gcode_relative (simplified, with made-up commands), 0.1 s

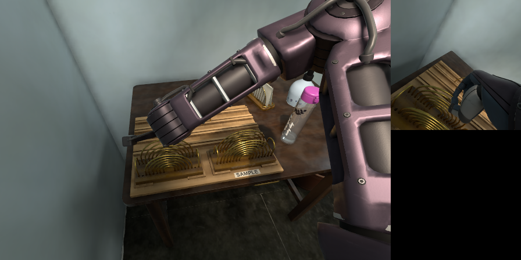R 469 -2 870, 9 5 -99, 100 0 9, 0, tips 15 32 90, 16 42 91, 5 37 53, -9 35 47, -18 35 43. Base. Head -12 46. Camera 130 -18 1244, 68 -14 -72, -20 -98 0

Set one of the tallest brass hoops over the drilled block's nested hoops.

G91 G1 X0.0 Y0.1 Z-3.6 A0.0 B0.0 C0.0 S0.5
